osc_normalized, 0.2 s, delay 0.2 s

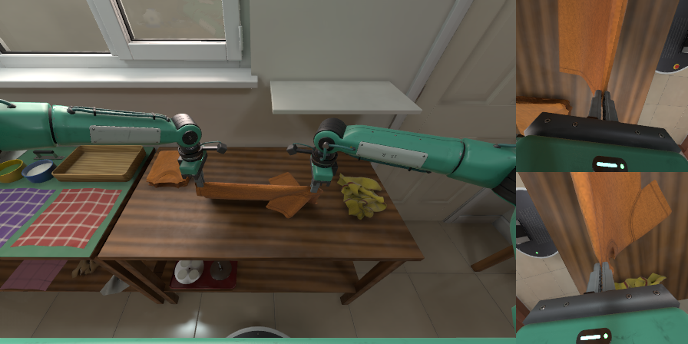R 570 -185 171, 1 0 -100, 100 -10 1, 3. L 598 196 166, 0 0 -100, -100 10 0, 4. Base. Head 0 45. Camera 137 0 680, 70 0 -71, 0 -100 0

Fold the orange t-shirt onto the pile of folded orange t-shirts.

[0.004, 0.001, 0.028, 0.000, 0.000, 0.000, 1.00, -0.001, 0.001, 0.032, 0.000, 0.000, 0.000, 0.88, 0.000, 0.000, 0.000, 0.000, 0.000]
